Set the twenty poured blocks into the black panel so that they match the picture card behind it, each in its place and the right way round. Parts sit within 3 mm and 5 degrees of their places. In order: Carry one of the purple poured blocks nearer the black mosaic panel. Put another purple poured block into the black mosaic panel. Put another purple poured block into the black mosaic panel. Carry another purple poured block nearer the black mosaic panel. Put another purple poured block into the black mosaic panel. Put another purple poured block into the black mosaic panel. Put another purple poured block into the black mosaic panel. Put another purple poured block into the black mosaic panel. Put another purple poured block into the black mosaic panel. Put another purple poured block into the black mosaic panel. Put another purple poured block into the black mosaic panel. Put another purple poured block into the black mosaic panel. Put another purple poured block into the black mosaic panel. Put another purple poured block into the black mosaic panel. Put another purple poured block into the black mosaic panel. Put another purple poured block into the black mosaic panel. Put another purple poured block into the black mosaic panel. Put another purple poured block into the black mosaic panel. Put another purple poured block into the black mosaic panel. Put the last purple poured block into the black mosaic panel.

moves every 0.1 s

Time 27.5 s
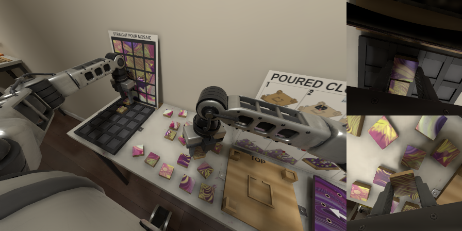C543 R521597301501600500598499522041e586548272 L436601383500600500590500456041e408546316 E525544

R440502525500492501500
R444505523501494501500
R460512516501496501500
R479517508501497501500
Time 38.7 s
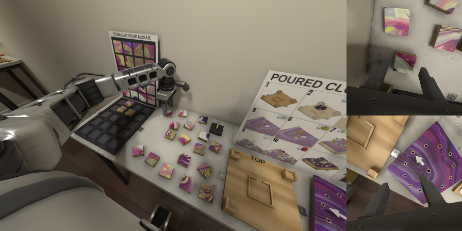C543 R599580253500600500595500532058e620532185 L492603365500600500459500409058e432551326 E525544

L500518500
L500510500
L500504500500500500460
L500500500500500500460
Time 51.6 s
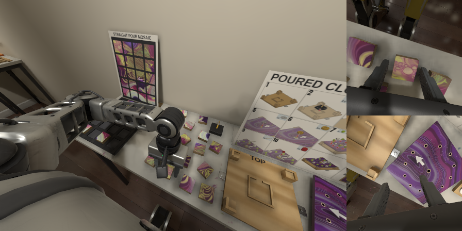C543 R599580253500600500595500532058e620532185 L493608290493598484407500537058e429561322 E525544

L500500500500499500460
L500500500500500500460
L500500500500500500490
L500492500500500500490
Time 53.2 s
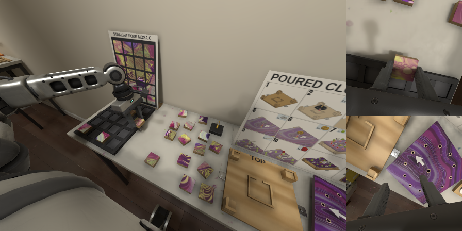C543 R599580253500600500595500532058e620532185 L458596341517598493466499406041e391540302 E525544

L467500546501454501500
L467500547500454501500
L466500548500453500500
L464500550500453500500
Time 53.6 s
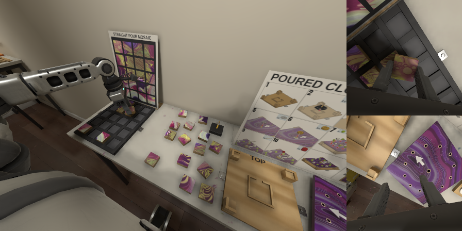C543 R599580253500600500595500532058e620532185 L444597361517598505535499406041e390539301 E525544

L461500552501454500500e508503510
L461501553501457501500e513502516
L462502552500461501500e518505519
L469506543500469501500e520510519
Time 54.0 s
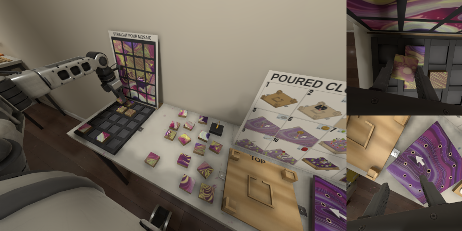C543 R599580253500600500595500532058e620533185 L429597381511599513580499439041e396541307 E525544

L480513528501480501500e515509513
L490513514501490501500
L497506505
hold
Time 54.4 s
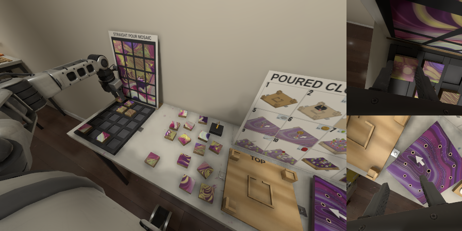C543 R599580253500600500595500532058e620533185 L423601389508598515590500456041e400544311 E525544

L501501499500500500500
hold
L500500500
L500502500
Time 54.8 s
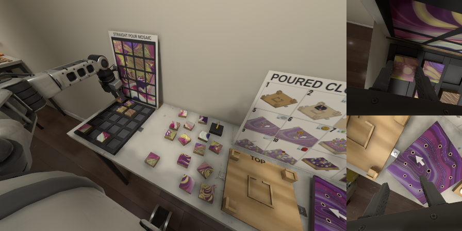C543 R599580253500600500595500532058e620533185 L423601389508598515590500456041e400544311 E525544

L500506500
L500508500
L500508500
L500506500
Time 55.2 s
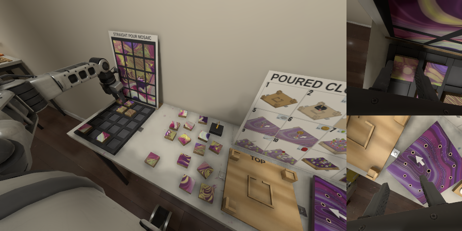C543 R599580253500600500595500532058e620533185 L423604389508599515590500456041e400545311 E525544

L500506500
L501505500
hold
hold
L500501500500501500510
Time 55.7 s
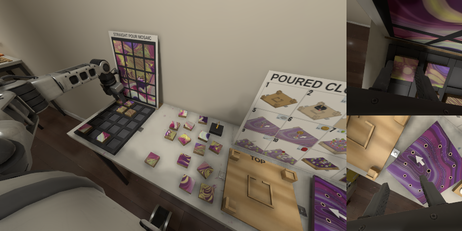C543 R599580253500600500595500532058e620533185 L423606389508598516590500456041e400545311 E525544

L500501500500501500508
L500502500500500500500
L501501500
L501494500
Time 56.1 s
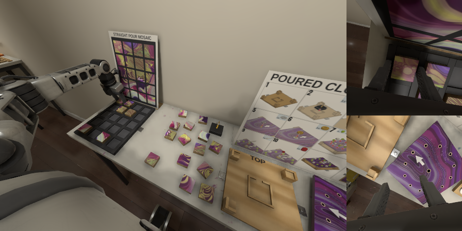C543 R599580253500600500595500532058e620533185 L423606389508598516590500456049e400545311 E525544

L500482500
L509477493500497500500
L528484480499493500500
L542493469498489501500
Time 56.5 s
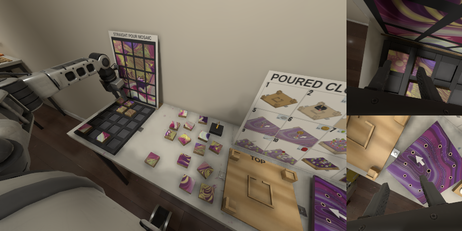C543 R599580253500600500595500532058e620533185 L428599385507599515592500460049e398543309 E525544

L548498464497485501500
L550499463497483501509
L551500463497481500500e508503507
L550500463496480500500e511502510
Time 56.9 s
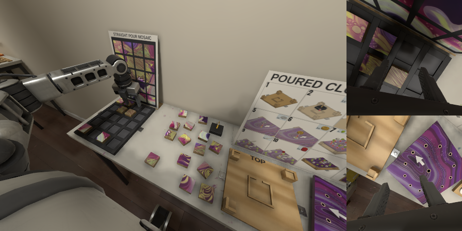C543 R599580253500600500595500532058e620533185 L449598369502599513599500484058e399544310 E525544

L550500463496480500500e517505514
L551500462496479500500e521511515
L551500462496479499500e525513516
L551500463496479499500e529512517
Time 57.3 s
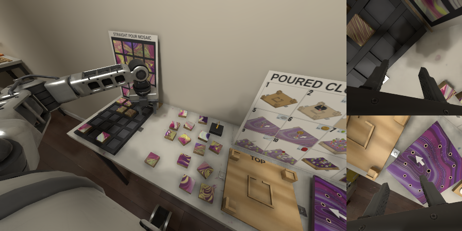C543 R599580253500600500595500532058e620533185 L471598353499600508599500514058e408548316 E525544

L551499463497479499500
L551499463497480499500
L551500463497481499500
L550500464497483498500
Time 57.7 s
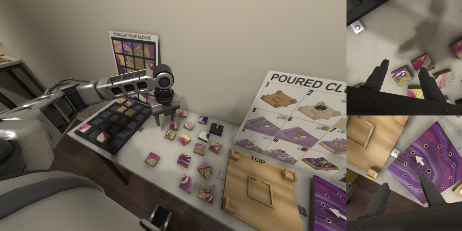C543 R599580253500600500595500532058e620533185 L493597337498600503590500543058e424553323 E525544

L547500466497485498500
L538500472498489499500e535505507
L527502480499493499500e524496506
L515503489500496499500e512493504
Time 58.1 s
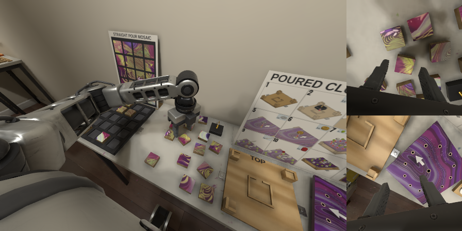C543 R599580253500600500595500532058e620533185 L510598324500600500582500558058e439556326 E525544

L506502496
hold
hold
L500512500
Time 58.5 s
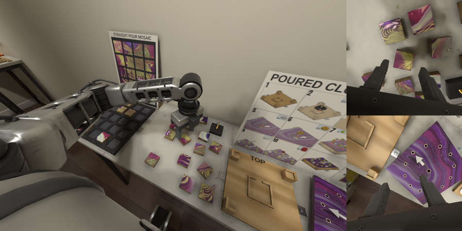C543 R599580253500600500595500532058e620533185 L511598323500600500581500559058e440555327 E525544

L500524500500501500500
L500525500
L500518500
L500510499
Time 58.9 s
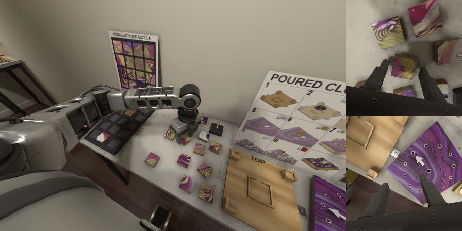C543 R599580253500600500595500532058e620533185 L511608323500600500581500558058e440559325 E525544

L500503500500500500460
L500500500500500500460
L500500500500500500460
L500500500500500500490
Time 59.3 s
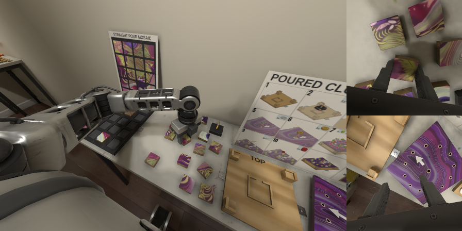C543 R599580253500600500595500532058e620533185 L511609323500600500581500558041e439559325 E525544

L500498500500500500490
L500487500500500500490
L497475502500501500500
L482472510500505500500
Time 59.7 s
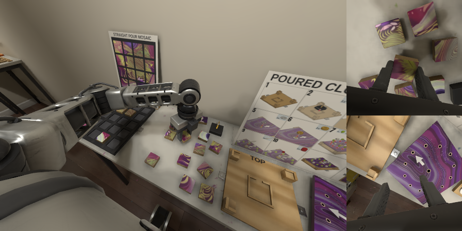C543 R599580253500600500595500532058e620533185 L510602324500600500582500557041e439557326 E525544

L465477519500509500500
L453487526499513500500
L447496529499516500500
L444500530500518500500e451484483
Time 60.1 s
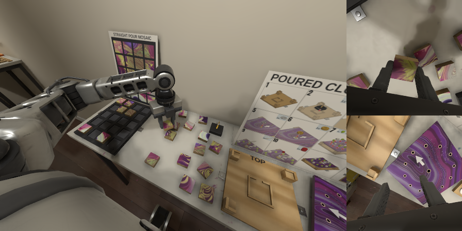C543 R599580253500600500595500532058e620532185 L490597335501600499592499539041e422551323 E525544

L444500530500519500500
L444500531500520501500
L445500531500520501500
L445500531500521500500
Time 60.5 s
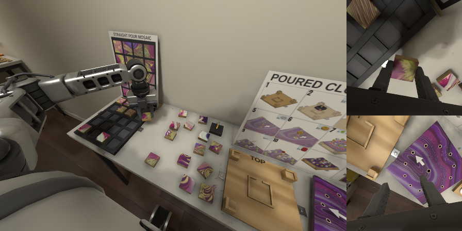C543 R599580253500600500595500532058e620533185 L465597349500600499599500510041e404545314 E525544

L445500531500521500500
L444500530501521500500
L444500530501520500500
L444500531500519501500
